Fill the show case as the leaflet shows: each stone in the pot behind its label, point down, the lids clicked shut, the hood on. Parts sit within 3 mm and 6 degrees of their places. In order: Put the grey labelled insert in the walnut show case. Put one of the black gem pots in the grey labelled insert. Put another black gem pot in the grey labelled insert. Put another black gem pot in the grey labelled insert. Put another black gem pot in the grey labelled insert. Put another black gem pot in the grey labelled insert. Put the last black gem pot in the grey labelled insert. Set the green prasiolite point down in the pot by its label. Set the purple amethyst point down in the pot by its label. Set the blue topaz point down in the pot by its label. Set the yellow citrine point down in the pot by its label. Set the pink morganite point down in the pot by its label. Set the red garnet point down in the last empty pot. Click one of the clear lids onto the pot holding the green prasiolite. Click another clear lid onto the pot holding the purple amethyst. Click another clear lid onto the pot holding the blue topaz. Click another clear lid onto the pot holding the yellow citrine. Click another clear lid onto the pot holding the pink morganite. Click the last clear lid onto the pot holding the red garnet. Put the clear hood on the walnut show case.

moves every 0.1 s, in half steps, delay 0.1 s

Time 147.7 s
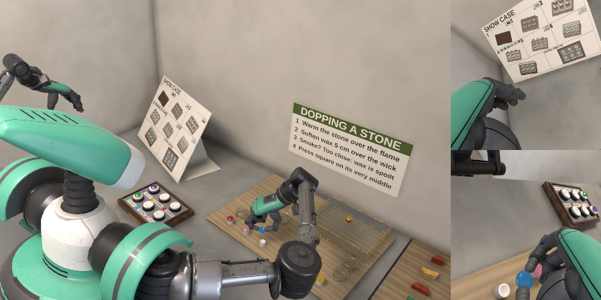C532 R531717478499600501401499511009t518529607i518563608m506545564r491541558l479541553e541671398 L373653540500600501441501419096t515512623i521394624m504394625r487393622l472396602e315665481

R415466532499502501500e496488522
R405478538e492496529
R401488539501502501500e490498534
R399494538
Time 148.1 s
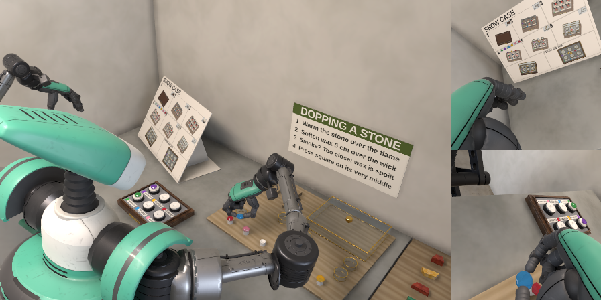C532 R513711485499600500401499512009t518529607i518563608m506545564r490541558l478542552e540668403 L372653540500600501441501419096t515512623i521394624m504394625r487393622l472396602e315665481

R399498538501502501500
R398498539
R398498539500502500500
R399498538500502500500e472496555
